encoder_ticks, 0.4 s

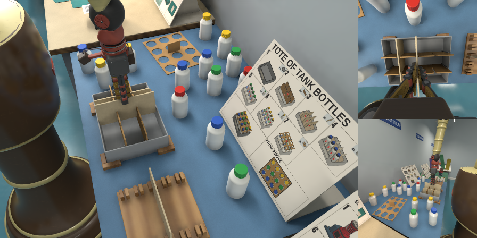R joints 27 20 44 108 0 8 -27, 385 -183 137, 0 0 -100, -1 -100 0, 3. Torso joints 375. Base. Camera 322 -855 777, 22 63 -75, 94 -34 0
2360,2270,2549,3279,2053,2138,1741,3,375,0,0,2048

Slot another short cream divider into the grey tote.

2360,2285,2556,3269,2054,2126,1740,0,375,0,0,2048
